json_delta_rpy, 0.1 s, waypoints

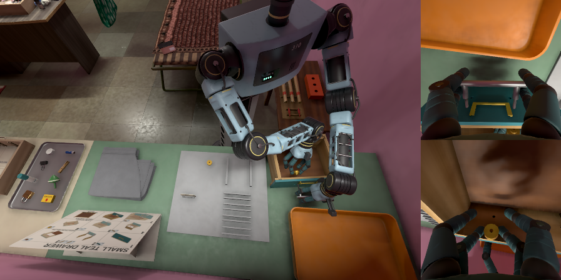R 390 9 97, 38 -32 -87, 38 91 -16, 45, tips 18 -31 131, 19 30 131, -19 20 134, -19 -18 134. L 527 3 89, 0 0 -100, -40 -92 0, 82, tips 19 54 132, 19 -44 134, -19 -60 131, -19 60 130. Base. Camera 509 -421 947, -45 16 -88, 43 90 -6

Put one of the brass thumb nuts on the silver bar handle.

{"right": {"position": {"x": -0.1, "y": 0.0, "z": 0.3}, "rotation": {"roll": -0.2, "pitch": 0.1, "yaw": -0.1}, "thumb": {"thumb_x": 0.0, "thumb_y": 0.2, "thumb_z": -0.8}, "index": {"index_x": 0.0, "index_y": 0.0, "index_z": -0.1}, "middle": {"middle_x": 0.0, "middle_y": -10.0, "middle_z": -2.5}, "ring": {"ring_x": 0.0, "ring_y": 10.7, "ring_z": -2.9}}, "left": {"position": {"x": -0.2, "y": -0.4, "z": -3.3}, "rotation": {"roll": -0.4, "pitch": -0.6, "yaw": 0.0}, "thumb": {"thumb_x": 0.0, "thumb_y": -0.3, "thumb_z": -0.3}, "index": {"index_x": 0.0, "index_y": 0.1, "index_z": 0.1}, "middle": {"middle_x": 0.0, "middle_y": 5.1, "middle_z": 1.6}, "ring": {"ring_x": 0.0, "ring_y": -4.9, "ring_z": 1.1}}, "base": {"forward": 0.3, "left": 0.8, "turn_left": 0.1}}
